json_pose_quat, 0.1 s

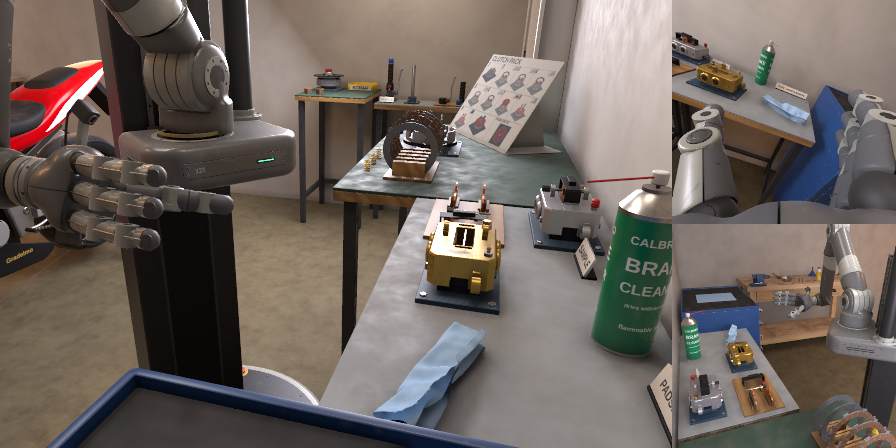R 442 -161 168, 74 67 -7, 66 -69 30, 152, tips 0 -92 176, 30 90 178, 0 90 178, -30 90 178. Base. Camera 984 -346 357, -75 55 -36, 59 81 1
{"arm": {"position": [0.442, -0.161, 0.168], "rotation": [0.146, -0.632, -0.366, -0.667], "gripper": 0.152, "thumb": [0.000, -0.092, 0.176], "index": [0.030, 0.090, 0.178], "middle": [0.000, 0.090, 0.178], "ring": [-0.030, 0.090, 0.178]}, "base": [0.000, 0.000, 0.000]}

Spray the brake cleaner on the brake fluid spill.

{"arm": {"position": [0.445, -0.161, 0.166], "rotation": [0.147, -0.633, -0.366, -0.666]}, "base": [0.027, 0.000, 0.000]}
